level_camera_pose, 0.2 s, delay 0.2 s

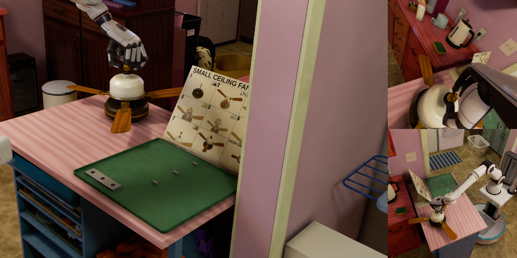R -218 576 1726, 0 100 -1, 98 0 -20, 17, tips 24 39 155, 24 94 156, 9 62 103, -14 57 88, -31 57 79. Base. Camera 765, 2 42 91, 100 -6 0
R445644682500600499598500480017t500500500i500500500m500500500r500500500l500500500 B500500500

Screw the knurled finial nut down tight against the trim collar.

R446644682500600500591500542017t500501500m500501502r500499505l501500503
